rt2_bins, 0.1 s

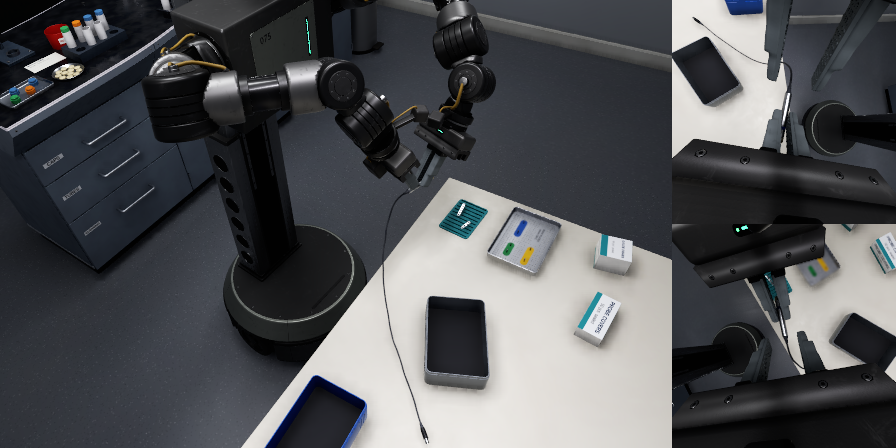R 575 -155 280, 12 45 -88, 97 -26 0, 37. L 588 -104 245, -13 -51 -85, -97 26 0, 9. Camera 979 -813 966, -46 51 -73, 78 62 -6

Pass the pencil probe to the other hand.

0 129 129 125 128 128 129 169 128 128 128 128 128 128 255
